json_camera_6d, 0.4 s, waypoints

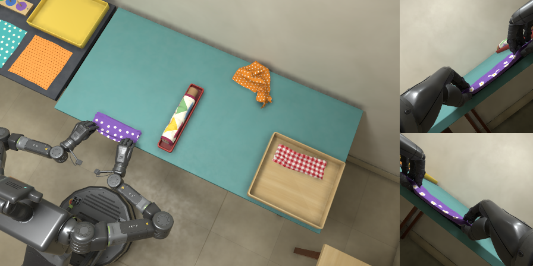R -375 49 1656, 12 -47 87, 14 -86 -48, 0, tips 16 43 122, 21 57 125, 4 55 124, -12 52 122, -28 54 109. L -539 -28 1677, 44 -34 83, -45 72 53, 0, tips 15 -39 124, 21 -52 126, 4 -50 125, -13 -47 122, -28 -49 110. Base. Camera 1626, 1 -28 -96
{"right": {"position": [-0.375, 0.049, 1.656], "rotation": [-0.983, -0.180, 0.043, 0.137, -0.864, -0.485], "gripper": 0.000, "thumb": [0.016, 0.043, 0.122], "index": [0.021, 0.057, 0.125], "middle": [0.004, 0.055, 0.124], "ring": [-0.012, 0.052, 0.122], "little": [-0.028, 0.054, 0.109]}, "left": {"position": [-0.539, -0.028, 1.677], "rotation": [0.781, 0.602, -0.166, -0.446, 0.724, 0.526], "gripper": 0.000, "thumb": [0.015, -0.039, 0.124], "index": [0.021, -0.052, 0.126], "middle": [0.004, -0.050, 0.125], "ring": [-0.013, -0.047, 0.122], "little": [-0.028, -0.049, 0.110]}, "base": [0.000, 0.000, 0.000]}

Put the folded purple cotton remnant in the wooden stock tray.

{"right": {"position": [-0.370, 0.036, 1.640], "rotation": [-0.983, -0.178, 0.048, 0.134, -0.868, -0.478], "gripper": 0.000, "thumb": [0.017, 0.051, 0.119], "index": [0.020, 0.051, 0.123], "middle": [0.004, 0.053, 0.124], "ring": [-0.012, 0.052, 0.122], "little": [-0.028, 0.054, 0.109]}, "left": {"position": [-0.535, -0.041, 1.661], "rotation": [0.781, 0.600, -0.171, -0.449, 0.730, 0.515], "gripper": 0.000, "thumb": [0.017, -0.055, 0.119], "index": [0.020, -0.042, 0.122], "middle": [0.004, -0.048, 0.124], "ring": [-0.013, -0.048, 0.122], "little": [-0.028, -0.049, 0.110]}, "base": [0.000, 0.000, 0.000]}
